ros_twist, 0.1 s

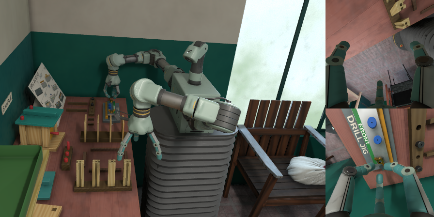R 391 -500 85, 1 0 -100, 66 -75 1, 25, tips 0 -21 147, 17 10 146, -18 10 147. L 339 419 289, 0 0 -100, 0 -100 0, 142, tips 0 82 147, 71 -41 147, -71 -41 147. Base. Camera 493 1381 946, -21 -87 -44, -98 18 10

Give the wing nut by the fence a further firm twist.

right_twist: {linear: {x: 0.004, y: -0.002, z: -0.022}, angular: {x: 0.01, y: 0.05, z: 0.17}}
right_gripper: {position: 0.025}
right_thumb: {thumb_x: 0.000, thumb_y: 0.000, thumb_z: 0.000}
right_index: {index_x: 0.000, index_y: 0.000, index_z: 0.000}
right_middle: {middle_x: 0.000, middle_y: 0.000, middle_z: 0.000}
left_twist: {linear: {x: 0.000, y: 0.000, z: 0.000}, angular: {x: 0.00, y: 0.00, z: 0.00}}
left_gripper: {position: 0.142}
left_thumb: {thumb_x: 0.000, thumb_y: 0.000, thumb_z: 0.000}
left_index: {index_x: 0.000, index_y: 0.000, index_z: 0.000}
left_middle: {middle_x: 0.000, middle_y: 0.000, middle_z: 0.000}
cmd_vel: {linear: {x: 0.000, y: 0.000}, angular: {z: 0.00}}
